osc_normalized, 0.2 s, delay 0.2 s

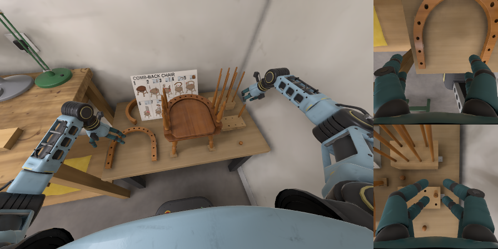R 639 -451 204, 43 2 -90, 4 -100 0, 24, tips 19 -20 131, 19 20 131, -19 20 131, -19 -20 131. L 475 332 160, 0 0 -100, 0 -100 0, 112, tips 19 66 131, 19 -66 131, -19 -66 131, -19 66 131. Base. Head -8 54. Camera 126 -11 716, 58 -8 -81, -14 -99 0

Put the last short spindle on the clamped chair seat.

[0.002, 0.000, -0.004, 0.000, 0.000, 0.000, 0.57, 0.000, 0.000, 0.000, 0.000, 0.000, 0.000, 0.000, 0.000, 0.000, 0.000, 0.000, 0.000, 0.000, 0.000, 0.000, 0.000, 0.000, 0.000, -1.00, 0.000, 0.000, 0.000, 0.000, 0.000, 0.000, 0.000, 0.000, 0.000, 0.000, 0.000, 0.000, 0.000, 0.000, 0.000, 0.000, 0.000]
